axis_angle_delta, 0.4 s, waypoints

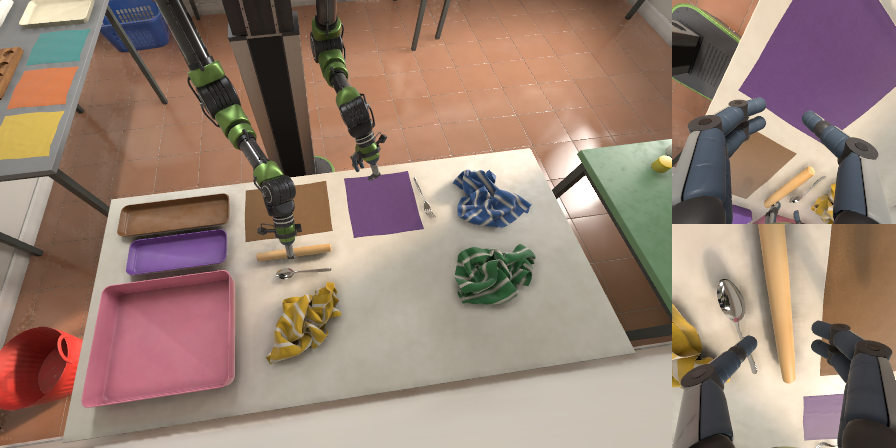R 621 10 82, 0 0 -100, -100 0 0, 60, tips 0 -39 146, 12 38 147, -12 38 147. L 403 292 132, 0 0 -100, 85 52 0, 40, tips 0 29 146, 12 -28 147, -12 -28 147. Base. Camera 1044 117 1057, -44 5 -90, 13 99 -1

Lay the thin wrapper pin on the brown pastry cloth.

right position: 0.3 0.2 -3.8; gripper: 4.6; thumb: 0.0 0.5 0.0; index: 0.0 -0.5 0.0; middle: 0.0 -0.5 0.0
left gripper: 4.0; thumb: 0.0 0.0 0.0; index: 0.0 0.0 0.0; middle: 0.0 0.0 0.0
base: 0.0 0.0 0.0
